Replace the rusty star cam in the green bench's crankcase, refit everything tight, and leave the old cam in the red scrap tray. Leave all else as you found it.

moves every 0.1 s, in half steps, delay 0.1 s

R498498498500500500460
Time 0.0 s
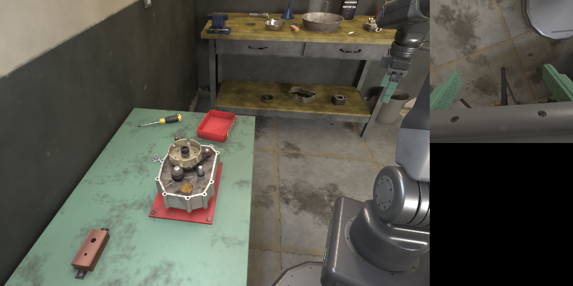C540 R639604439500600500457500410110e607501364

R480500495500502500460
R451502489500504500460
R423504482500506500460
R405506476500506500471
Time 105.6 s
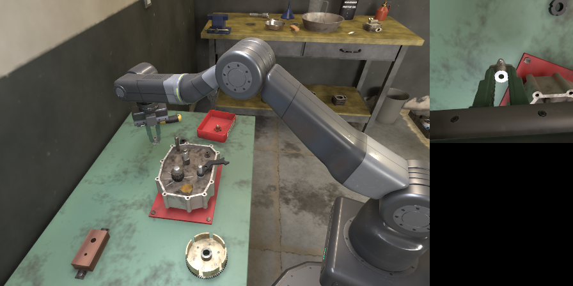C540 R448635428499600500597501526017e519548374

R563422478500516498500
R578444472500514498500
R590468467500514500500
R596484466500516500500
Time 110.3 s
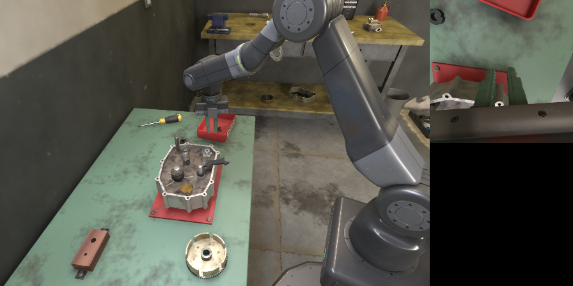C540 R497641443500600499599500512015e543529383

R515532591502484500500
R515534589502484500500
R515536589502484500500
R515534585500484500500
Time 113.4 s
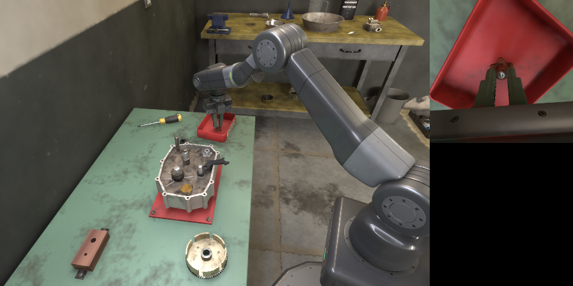C540 R502661475500600500594500535010e540554406

hold
hold
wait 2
R500476496500498500500
R500448492500494500500
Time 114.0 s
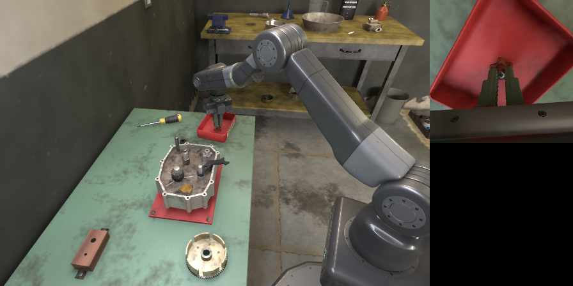C540 R502658475500600500593500536009e540553405

R498432474500488500500
R495438452500484500500
R490448429500482500500
R489458413500482500500
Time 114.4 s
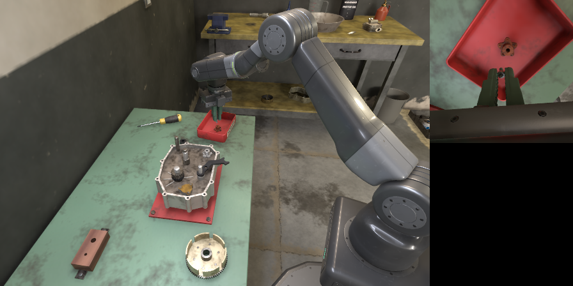C540 R500645463500600500588500547009e542541397

R487462405500482500500
R487464405500482500500
R487464405498480500500
R487464405498480500500
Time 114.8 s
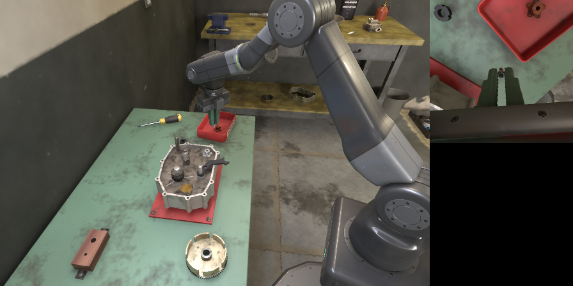C540 R497639445500600500581500558009e544528383

R488468403500482500500
R488474401500482500500
R486482403500482500500
R487488407498482500500
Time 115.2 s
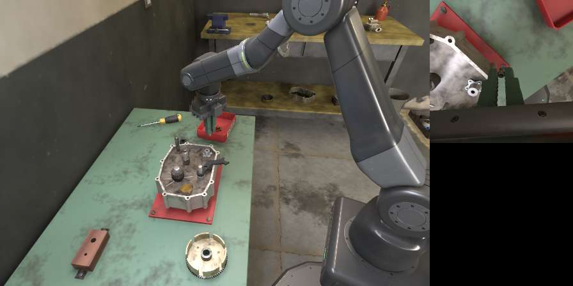C540 R494633423500600501572500569009e546519369

R490496425498482500500
R495504448500484500500
R498504474500490500500
R500500492
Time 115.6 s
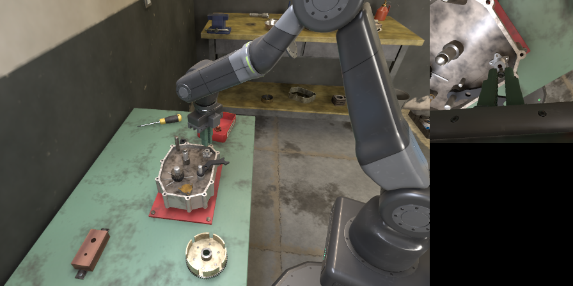C540 R492633411500600500564500577009e546517363

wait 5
R502500500
hold
hold
hold
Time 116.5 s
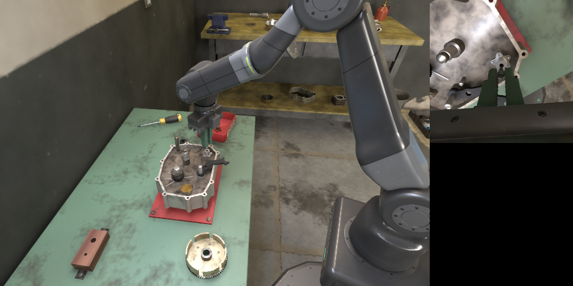C540 R492633412500600500564500577009e546517363

R502500500
R502504500
R502510500
R502516498
R500516498
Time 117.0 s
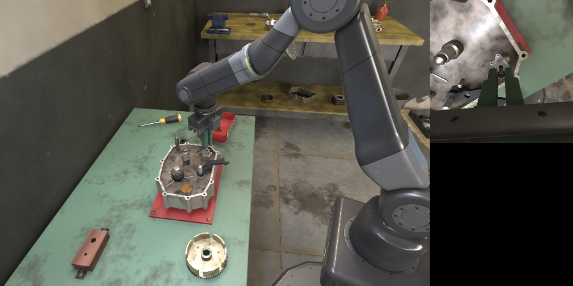C540 R492636412500600500564500577009e545518364

R500516498
R502514498
R502512500
R502506500
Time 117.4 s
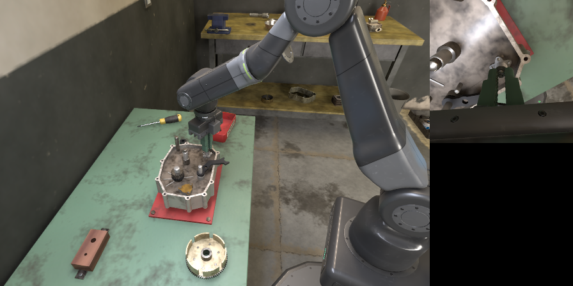C540 R492639412500600500564500577009e544519365

hold
hold
R500502500500544500500
R500502500500588500500
R502502500500602500500
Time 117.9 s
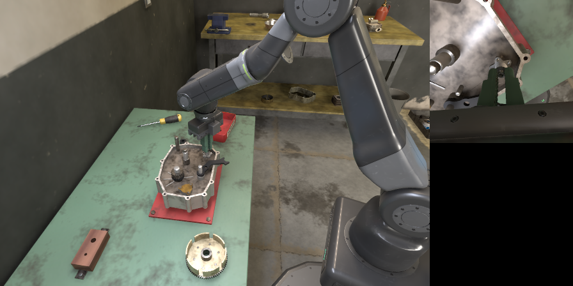C540 R492639412500600500580500561009e543519365

R502504500500604500500
R502504500500604500500
R502504500500604500500
R502504500500604500500
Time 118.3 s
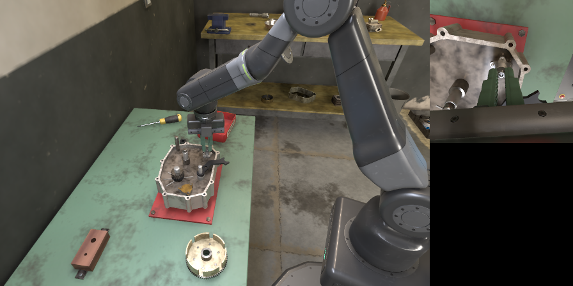C540 R492639412500600500599500487009e543519365

R502504500500604500500
R502504500500604500500
R502504500500604500500
R504504500500604500500
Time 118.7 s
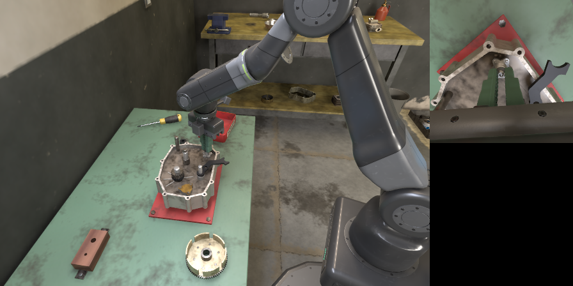C540 R492639412500600500560500420009e543519365

R504504500500604500500
R504504500500606500500
R504504498500606500500
R504504498500604500500
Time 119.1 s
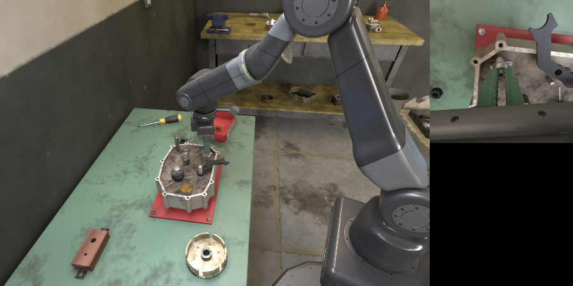C540 R492639412500600500485500401009e543519365

R504504498500604500500
R504504498500604500500
R504504498500604500500
R502504498498604500500
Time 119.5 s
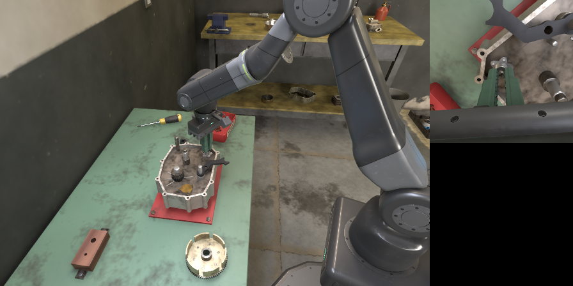C540 R492639412500600501419500441009e543519365

R502504498498604500500
R502504498500604500500
R502504498500604500500
R502504498500604500500
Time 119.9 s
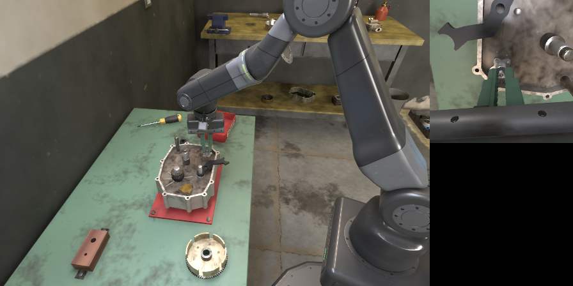C540 R492639412500600500401500516009e543519365

R502504498500604500500
R502504498500604500500
R502504498500604500500
R502504498500604500500
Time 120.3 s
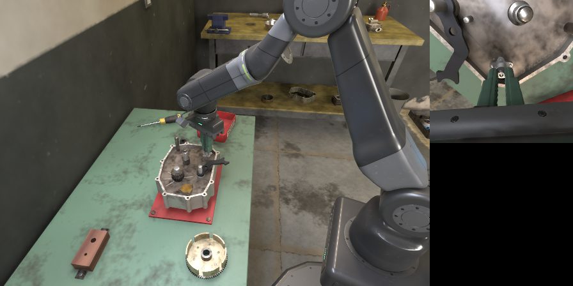C540 R492639412500600500442500581009e543519365

R500504498500604500500
R500504498500604500500
R500504498500598500500
R500504498500562500500
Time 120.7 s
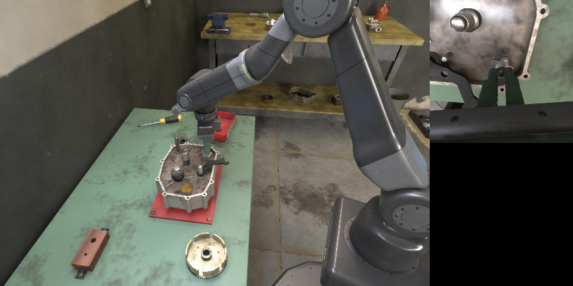C540 R492639412500600500516500599009e543519365

hold
hold
hold
R500504500500500500510
R500504500500500500505
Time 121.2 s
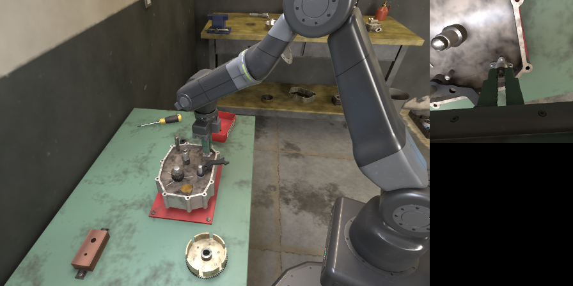C540 R492639412500600500533500594009e543519365

hold
hold
R502498498500478502500
R502496498500436502500
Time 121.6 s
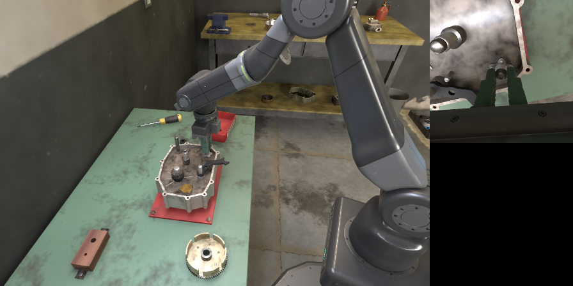C540 R492640412500600500526500596014e543519365

R502496498500406500500
R502498500500398500500
R502500500500396500500
R502498498500396500500
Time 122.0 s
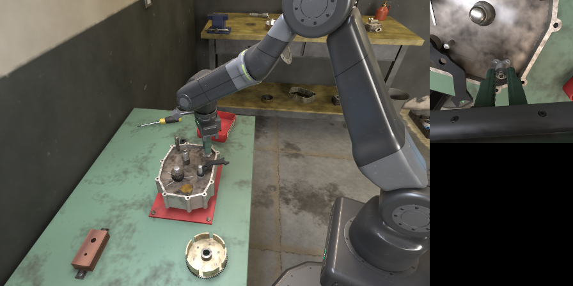C540 R492640412500600500453500588014e543519365

R500498498500398500500
R500498498500398500500
R502500498500396500500
R502500500500396500500
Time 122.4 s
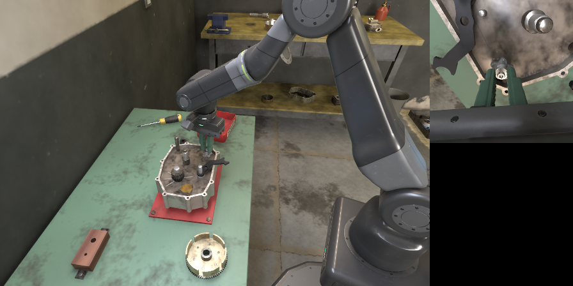C540 R492640412500600500404500529014e543519365

R502498500500398500500
R502498498500398500500
R502498498500396500500
R500498500500396500500
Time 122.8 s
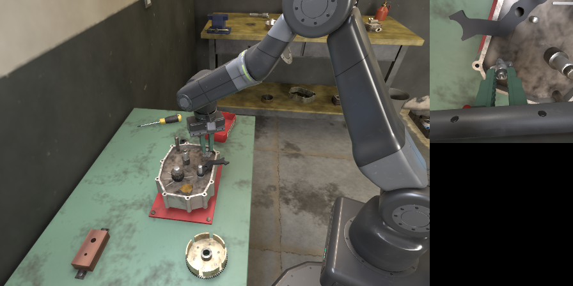C540 R492640412500600500412500452014e543519365

R500500500500398500500
R502500498500398500500
R502498498500396500500
R502498500500396500500
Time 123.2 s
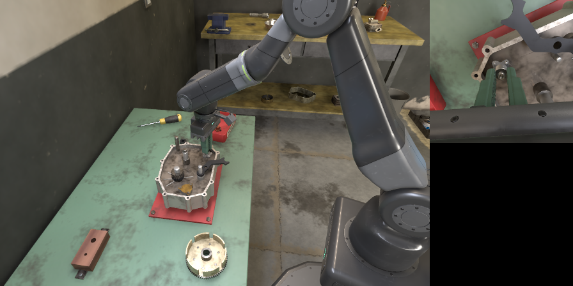C540 R492640412500600500473500404014e543519365

R502498500500398500500
R502498498500398500500
R500498498500396500500
R500500498500396500500
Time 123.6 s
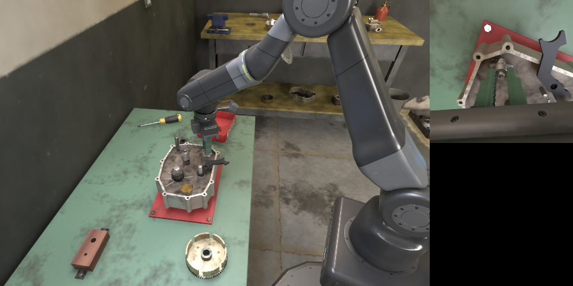C540 R492640412500600500550500413014e543519365

R502500498500398500500
R502498500500398500500
R502498500500396500500
R502500498500396500500
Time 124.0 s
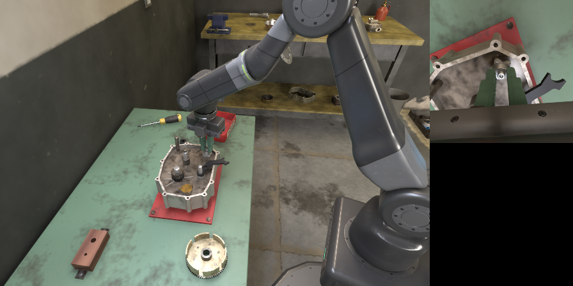C540 R492640412500600500597500474014e543519365

R502500498500396500500
R500498498500398500500
R500498500500398500500
R502498500500396500500
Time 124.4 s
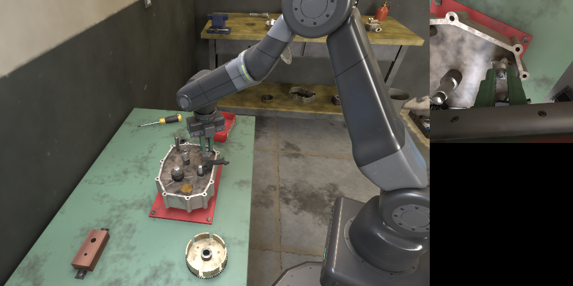C540 R492640412501600500581500559014e543519365

R502498498500420502500
R502498498500464502500
R502498500500492500500
hold
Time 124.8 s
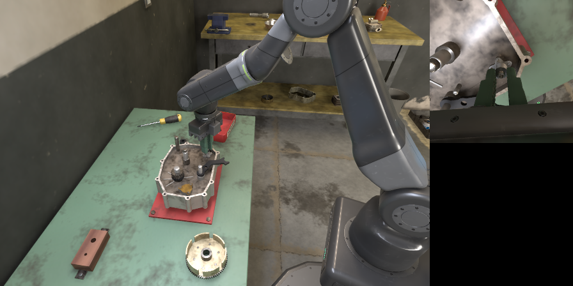C540 R492640412500600500562500578014e543519365

R500500498500500500486
hold
R502498498
hold
hold
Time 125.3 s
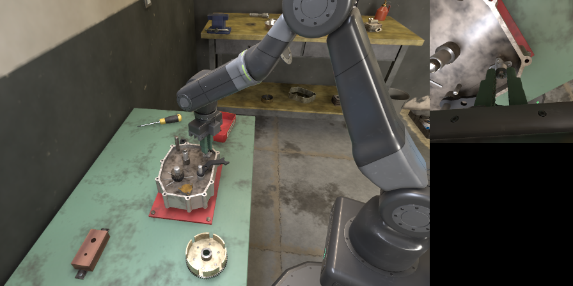C540 R492640412500600500562500578009e543519365

hold
R502498500500524500500
R502498500500566500500
R502498500500594500500
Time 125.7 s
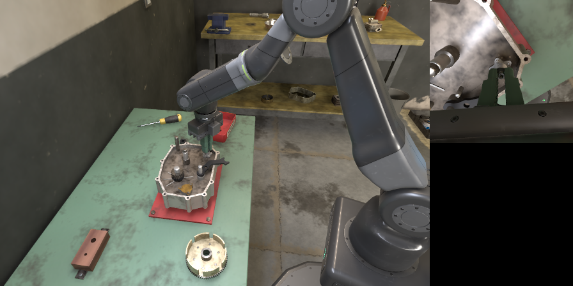C540 R492640412500600500584500554009e543519365

R502498500500602500500
R502498500500602500500
R502498500500602500500
R502498500500604500500
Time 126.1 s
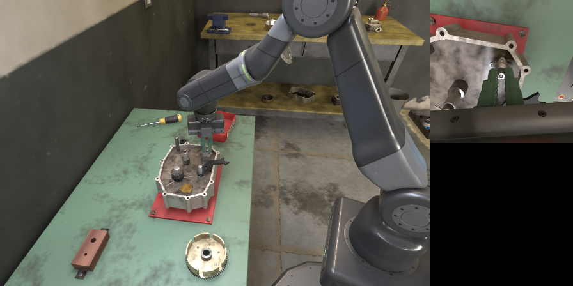C540 R492640412500600500599500488009e543519365

R502498500500604500500
R502498500500604500500
R502500500500602500500
R502500500500602500500
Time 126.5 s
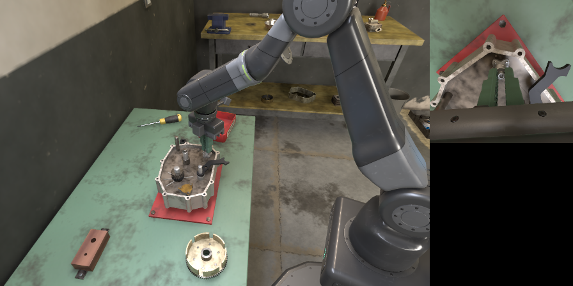C540 R492640412500600500561500421009e543519365

R502500500500604500500
R502500498500604500500
R502500498500602500500
R502500498500602500500
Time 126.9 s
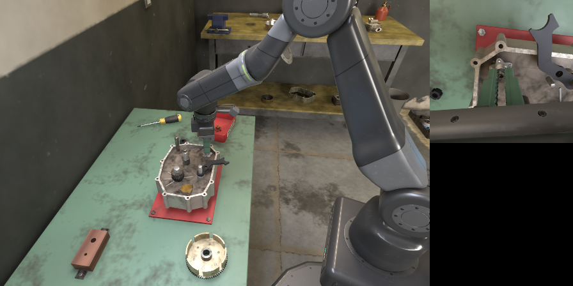C540 R492640412500600500486500401009e543519365

R502500500500604500500
R502500498500604500500
R502500498500604500500
R502500498500602500500
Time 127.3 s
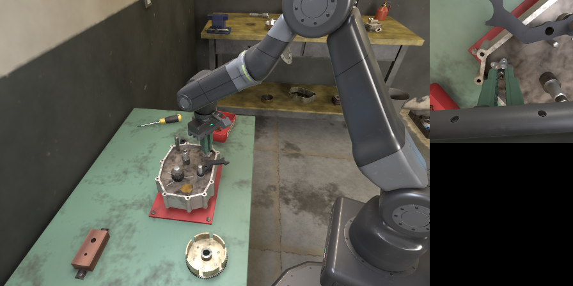C540 R492640412500600500414500449009e543519365

R502500498500602500500
R502500498500604500500
R502500498500604500500
R502500498500602500500
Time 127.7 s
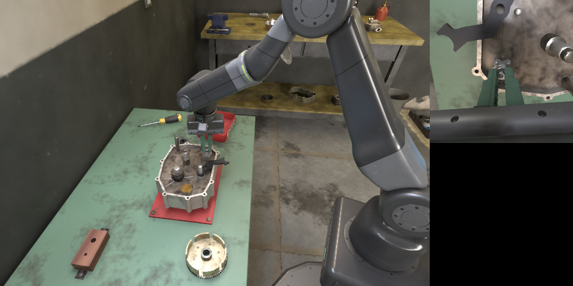C540 R492640412500600500401500516009e543519365

R502500498500602500500
R502500498500604500500
R502500498500604500500
R502500498500604500500
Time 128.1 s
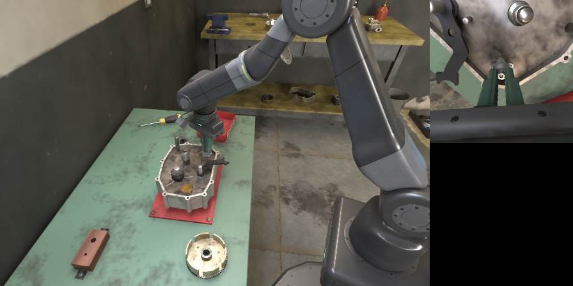C540 R492640412500600500442500581009e543519365

R502500498500602500500
R502500498500602500500
R502500498500604500500
R502500498500580500500
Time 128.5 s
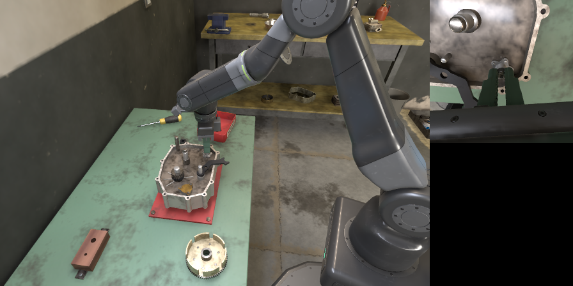C540 R492640412500600500517500598009e543519365

R502500498500538500500
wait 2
R502498500
R502498500500500500510
R502498500500500500505
hold
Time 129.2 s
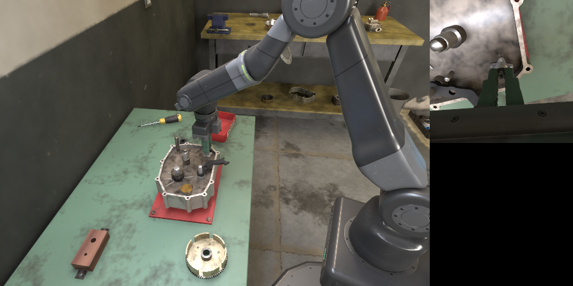C540 R492640412500600500534500594009e543519365

hold
R500498498
R500498498
R500498498502492500500
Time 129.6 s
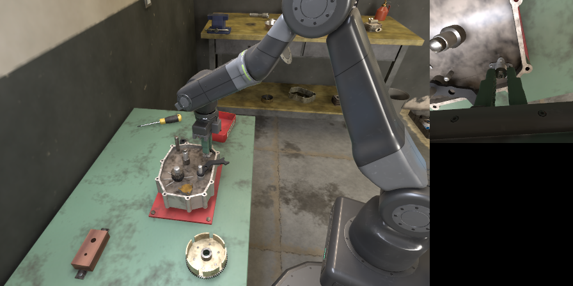C540 R492640412500600500534500594014e543519365

R502498498502456500500
R502498498500416500500
R502498500500400500500
R500498500500398500500
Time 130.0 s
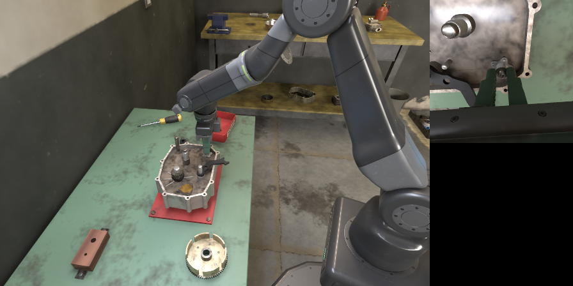C540 R492640412500600500491500600014e543519365

R500498500500396500500
R502500498498396500500
R502500498498398500500
R502498500500398500500
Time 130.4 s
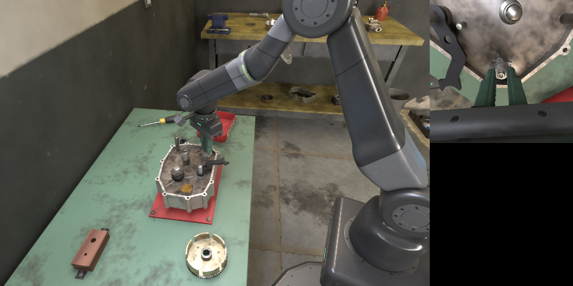C540 R492640412500600500423500563014e543519365

R502498500500396500500
R502498498500396500500
R500498498500396500500
R500498498500396500500
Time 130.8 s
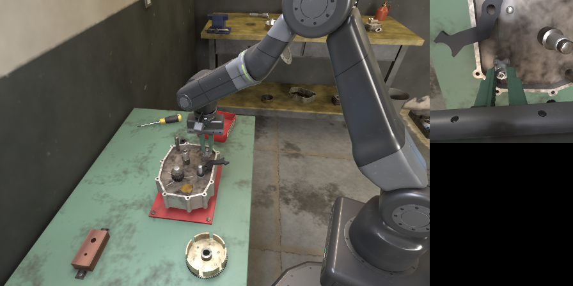C540 R492640412500600500401500489014e543519365

R502500498500398500500
R502500500500398500500
R502498500500396500500
R502498498500396500500
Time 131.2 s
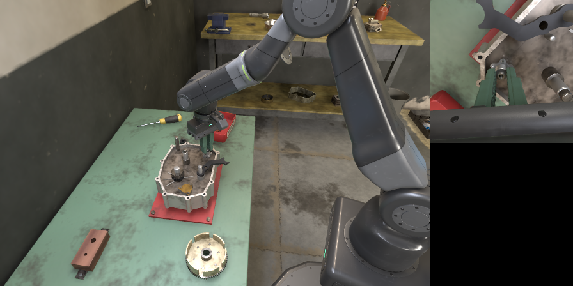C540 R492640412500600500438500422014e543519365

R502498498500398500500
R500498498500398500500
R500498500500396500500
R502500500500396500500
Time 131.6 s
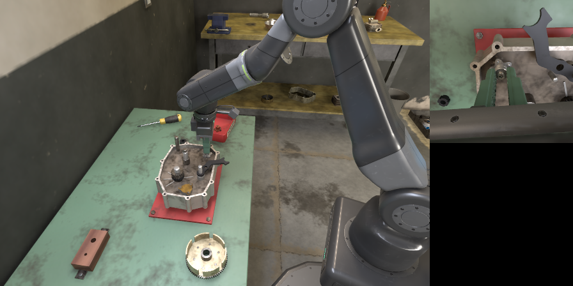C540 R492640412500600500522500403014e543519365

R502500500500398500500
R502498498500398500500
R502498498500396500500
R502498498500396500500
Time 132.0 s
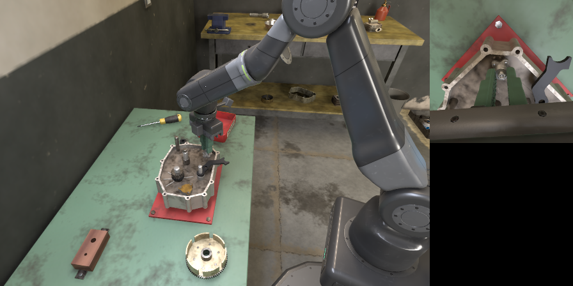C540 R492640412500600500585500448014e543519365

R500498498500396500500
R500498498500398500500
R502500500500398500500
R502500500500396500500
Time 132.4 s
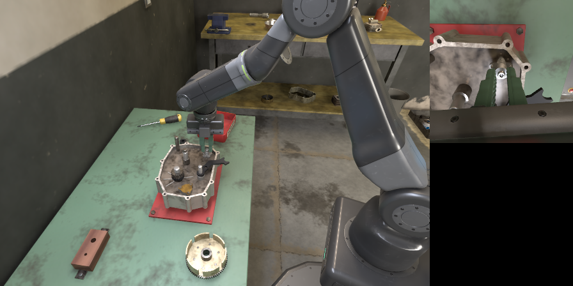C540 R492640412500600500599500514014e543519365

R502500500500396500500
R502500498500404502500
R502500498500442502500
R502498500500480500500
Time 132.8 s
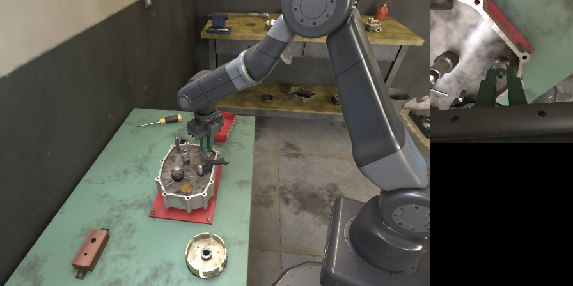C540 R492640412500600500565500576014e543519365

R500498500
R500498498500500500486
hold
hold
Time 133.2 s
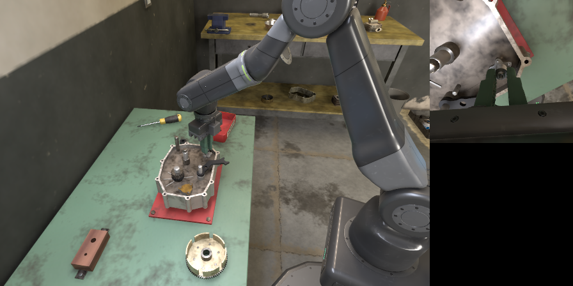C540 R492640412500600500562500579014e543519365

hold
hold
hold
hold
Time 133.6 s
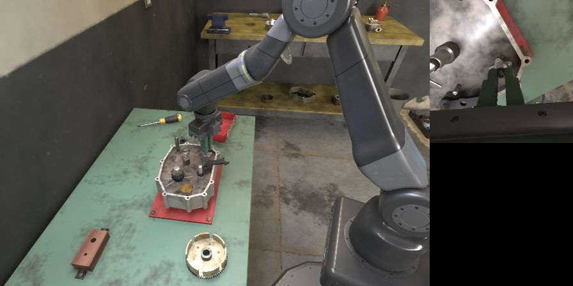C540 R492640412500600500562500579009e543519365

hold
R502500500500508500500
R502500500500544500500
R502500500500584500500
R502500500500600500500
